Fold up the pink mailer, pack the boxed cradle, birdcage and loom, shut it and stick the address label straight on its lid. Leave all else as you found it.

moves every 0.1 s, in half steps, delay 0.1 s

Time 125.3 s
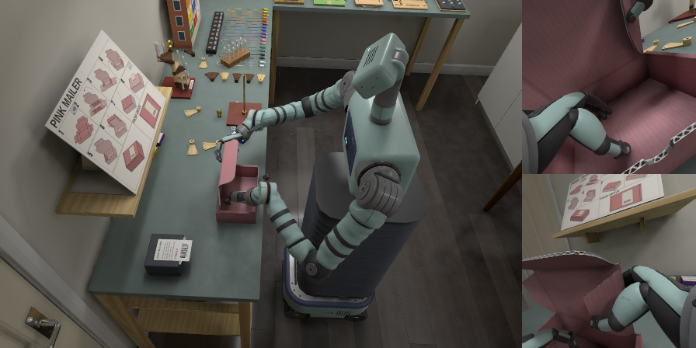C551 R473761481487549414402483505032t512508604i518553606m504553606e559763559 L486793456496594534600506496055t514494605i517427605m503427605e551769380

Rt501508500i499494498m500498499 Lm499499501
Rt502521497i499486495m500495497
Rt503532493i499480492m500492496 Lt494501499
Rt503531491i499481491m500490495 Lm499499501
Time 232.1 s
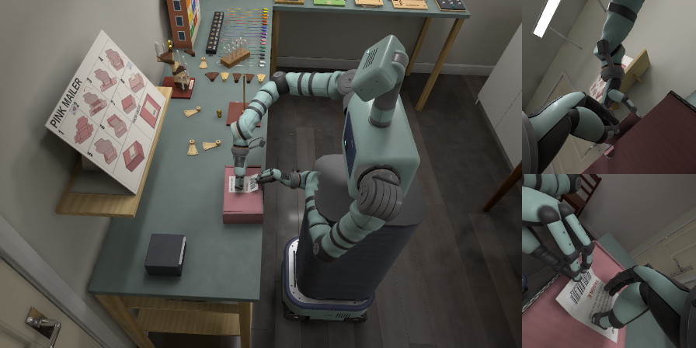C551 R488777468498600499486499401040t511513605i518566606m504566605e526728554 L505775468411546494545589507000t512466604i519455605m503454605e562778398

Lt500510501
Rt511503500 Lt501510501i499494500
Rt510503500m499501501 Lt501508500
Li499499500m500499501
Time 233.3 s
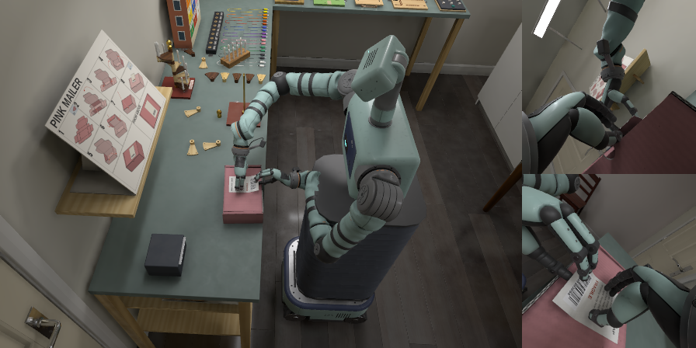C551 R489778467498600499486498401039t517514604i518565605m503565605e527729554 L505775468411546494545589507016t513475604i518447605m503447606e565779398

L503498500e527506504
Rt497500501 L504496498
Rt496500501m501502501 L507494498
Rt495500501 L511492500t500504501
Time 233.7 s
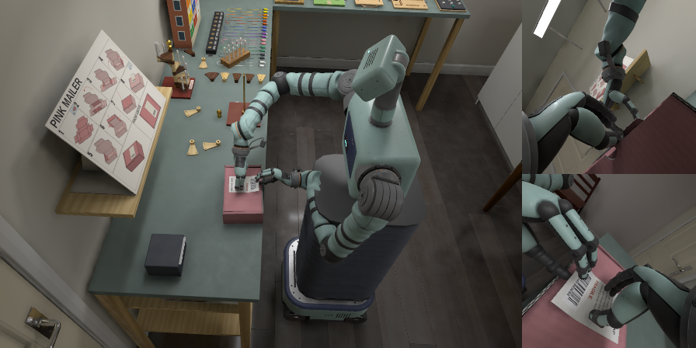C551 R489778467498600499485498401039t517514604i518565605m503565605e527729554 L507774468411546494545589507019t514478605i518447605m503447606e569779398

L517492500
Rt494499501 L524492501t499501501
L528490497t499496500
Rt494499500 L529486489500502497500t499495499
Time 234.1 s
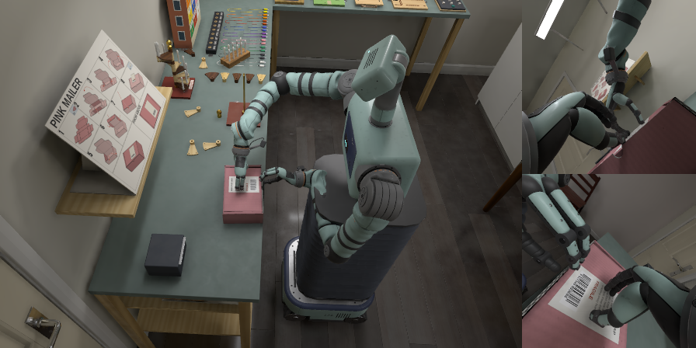C551 R489778467499600499485499401039t515514605i518565605m503566605e527728554 L512773468411546494545589507020t513480606i518447605m503447606e573780398

Rt494498500 L528482471498508496500t500495499
Rt493498500m501501501 L520478453497514492500t500497499
L504480443497522486500e476486410
Rt493497500 L490486444497528483500e453470396
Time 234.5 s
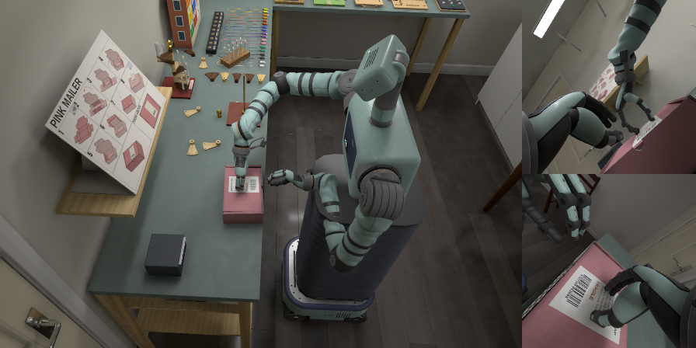C551 R489778467499600499485499401039t514514605i518565605m503566605e527728554 L517769461414551501551586501016t513475605i518447605m503447606e576780390

L483488445494530483500e444456394
Rt493497500 L482486444494530483500
L483486445495530482500
Rt492498500 L485488452494530480500e463422403
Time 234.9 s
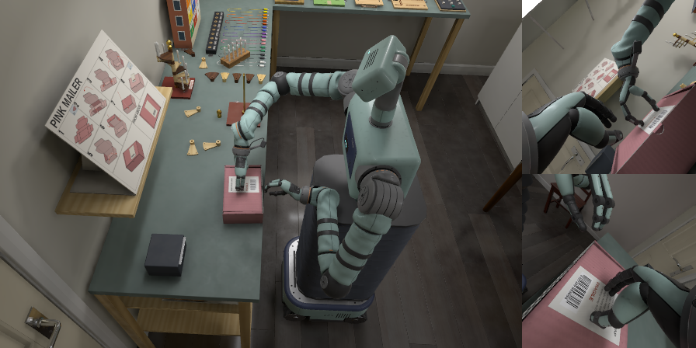C551 R489778467499600499485499401039t514513605i518565605m504565605e527729554 L514767449423562518560579485015t513474604i518447605m503447606e563771366

L491492475494526480500e575492450
Rm500503502 L491492475497516489500e680552501
L494494472e652542518
Rt491499500 L495500485e567516511
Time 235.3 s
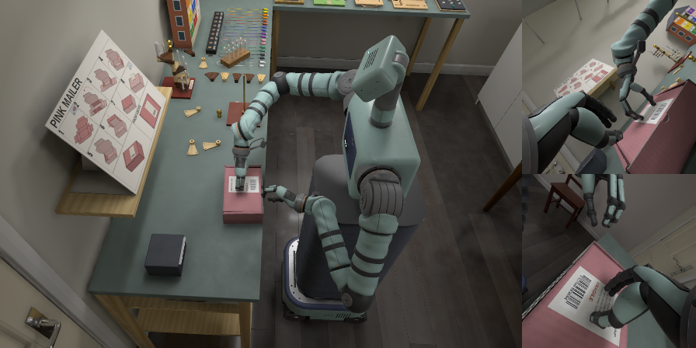C551 R490778467498600499485499401039t513513605i518565605m503565605e527729554 L513765441435570528564571472015t513474604i518447605m503447606e583768355

Le519506507
Rm500503501
Rt492498499 L494500500500500500500
hold
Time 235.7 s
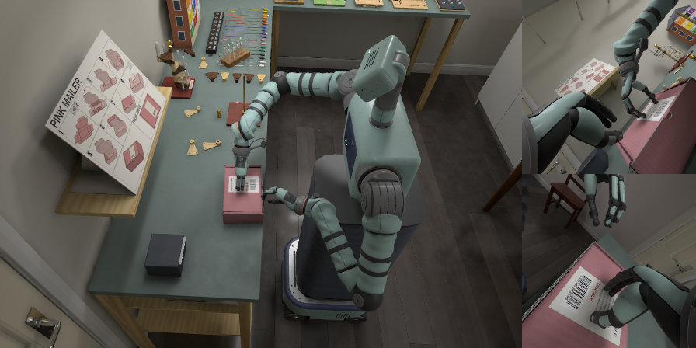C551 R490777467499600499485499401039t513513605i518565605m504565605e527729554 L513765440434570528564571472015t513474604i518447605m503447606e585769356

R496514504
R496502504
R510494504
R537490502t500499500m500503501
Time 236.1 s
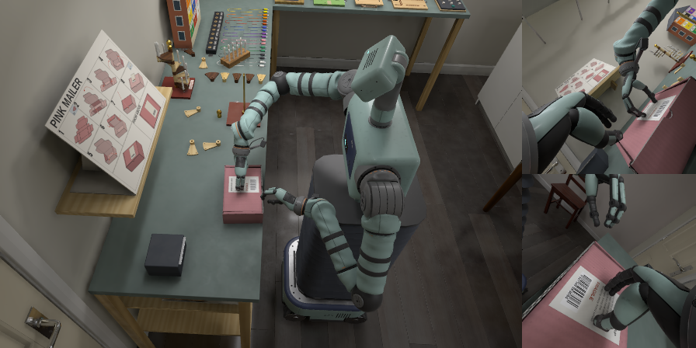C551 R490777468499600499485498401042t506512604i518565605m504567606e527728555 L512766440434570528564571472015t513474604i518447605m503447606e585769355

R552492500t506501500m500501500
R550498500m500498499
R534508499t505501500
R514514500
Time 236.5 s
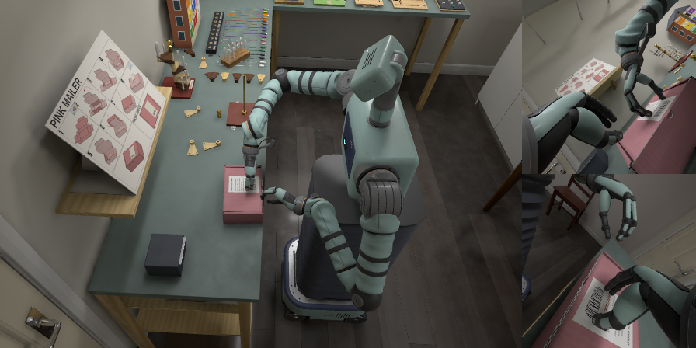C551 R499777468498600498486498401041t511513604i518565605m504567606e529728558 L512765440434570528564571472015t513474604i518447605m503447606e585769355

R506512500
hold
R501508501t502501501
hold
hold
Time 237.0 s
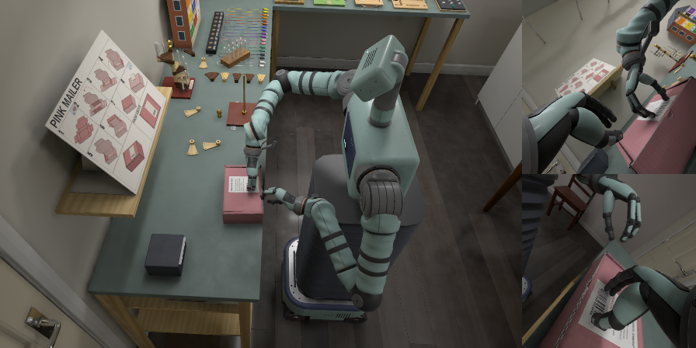C551 R500778467499600499486498401040t512512604i518565605m503566605e530729558 L512765440434570528564571472015t513474604i518447605m503447606e585769355

R501490501t502494501i500507501m500507501 L496496496t500505500i500495500m500494500e524510512
R502470507t503489500i500510500m500512500 L490494487t500511500i500489500m500489500e550518526
R498452531t501490500i500509500m500510500 L484490473t500516500i500484500m500484500e570520540
R497448558t500495500m500504500 L478488459t500518500i500482500m500482500e563514535
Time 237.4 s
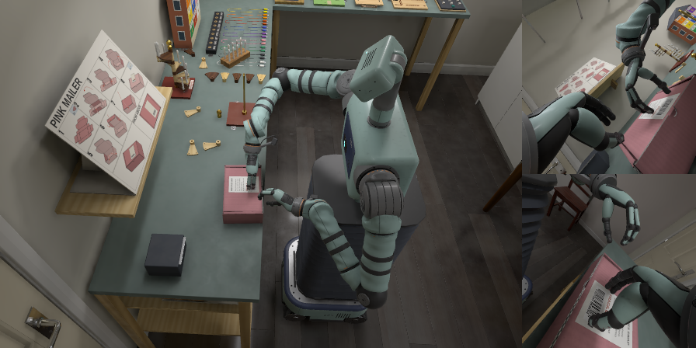C551 R500774469499600499486499401055t514506605i518572605m503574606e529727559 L510765438435570528564571472029t513481605i518440605m503440606e590771358

R496452579 L472484448t500514500e518494493
R492460589t499500500m500499500 L466484440e472468443
R489464589 L465486444e459454427
R490464588 L468488453e465454438
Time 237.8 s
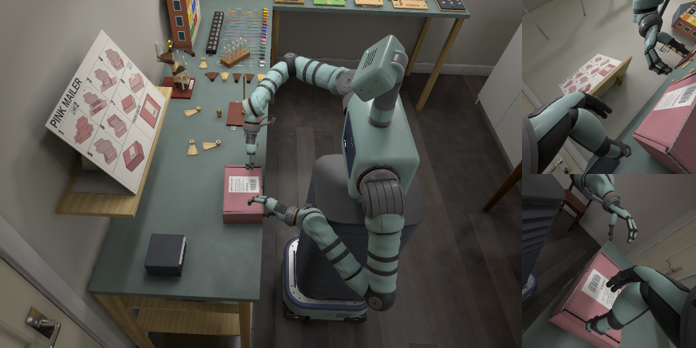C551 R498764487499600498486498401060t513503605i518575605m503576606e537719571 L503762427434570528564571472059t513496605i518425605m503425606e595769356

R495468578 L481490468e477466458
R497474561 L493490482e485478475
R498484534 L498494493
hold
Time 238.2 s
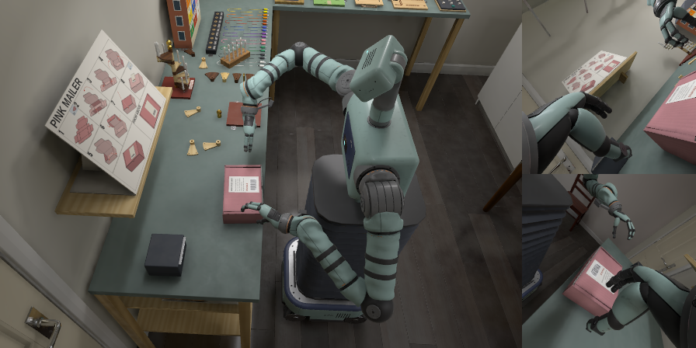C551 R496758502499600498486498401060t513503605i518575605m503576606e546712580 L499760420434570528564571472061t513497605i518425605m503424606e589760345

R500498500 L501498499
R501498499
hold
R504498498500502500500
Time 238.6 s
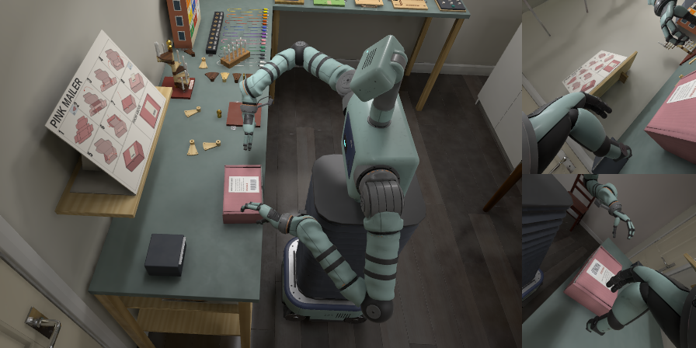C551 R496758502499600498486498401060t513503605i518575605m503576606e546711580 L499760420434570528564571472061t513497605i518425605m503424606e589760345

hold
hold
hold
hold
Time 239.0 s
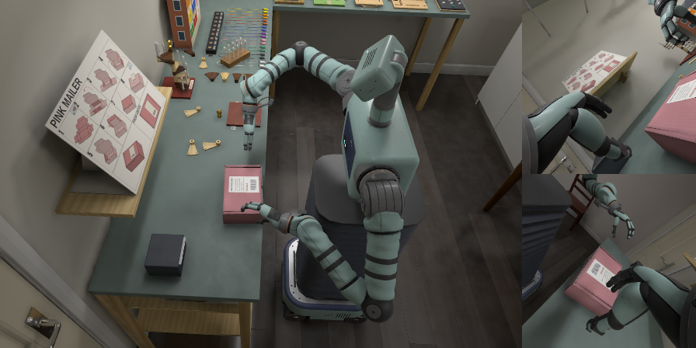C551 R497758502499600498485498401060t513503605i518575605m503576606e547711580 L499760420434570528564571472061t513497605i518425605m503424606e589760345

hold
hold
hold
hold
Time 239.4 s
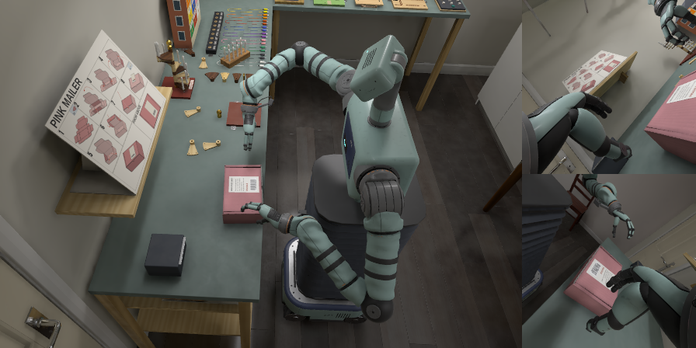C551 R496758502499600498485498401060t513503605i518575605m503576606e547711580 L499760420434570528564571472061t513497605i518425605m503424606e589760345

hold
hold
hold
hold
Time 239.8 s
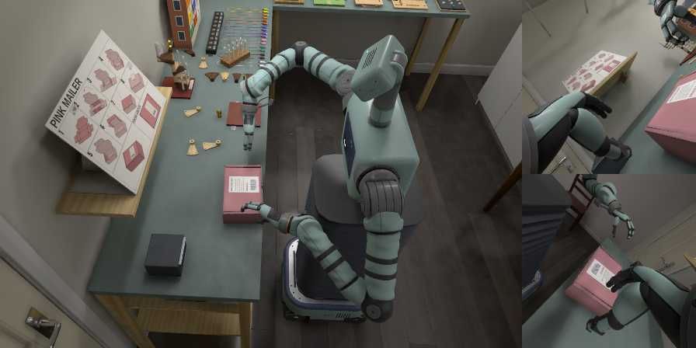C551 R496758502499600498485498401060t513503605i518575605m503576606e547711580 L499760420434570528564571472061t513497605i518425605m503424606e589760345

done
